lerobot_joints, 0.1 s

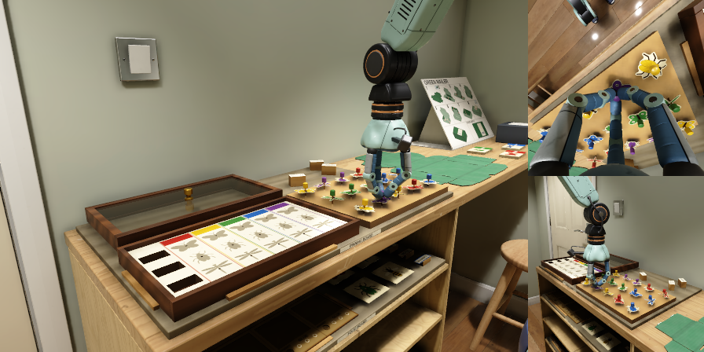R joints 13 11 125 4 35 -38, 348 -82 57, -1 0 -100, 92 38 0, 5, tips 0 -9 145, 10 5 146, -10 5 146. Torso joints 247. Base. Camera -35 561 291, 74 -62 -27, -65 -76 -3
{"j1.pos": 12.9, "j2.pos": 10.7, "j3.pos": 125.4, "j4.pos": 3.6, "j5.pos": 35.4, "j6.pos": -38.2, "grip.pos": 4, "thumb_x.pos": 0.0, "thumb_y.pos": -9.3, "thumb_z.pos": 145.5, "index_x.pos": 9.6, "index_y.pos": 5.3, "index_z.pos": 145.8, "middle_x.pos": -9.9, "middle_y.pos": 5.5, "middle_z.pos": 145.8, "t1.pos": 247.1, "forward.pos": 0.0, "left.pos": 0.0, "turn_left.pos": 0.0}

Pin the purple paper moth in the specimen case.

{"j1.pos": 12.9, "j2.pos": 10.4, "j3.pos": 125.3, "j4.pos": 3.6, "j5.pos": 35.8, "j6.pos": -38.2, "grip.pos": 0, "thumb_x.pos": 0.0, "thumb_y.pos": 3.2, "thumb_z.pos": 138.4, "index_x.pos": -7.5, "index_y.pos": -4.1, "index_z.pos": 134.6, "middle_x.pos": 7.3, "middle_y.pos": -4.0, "middle_z.pos": 134.7, "t1.pos": 247.1, "forward.pos": 0.0, "left.pos": 0.0, "turn_left.pos": 0.0}
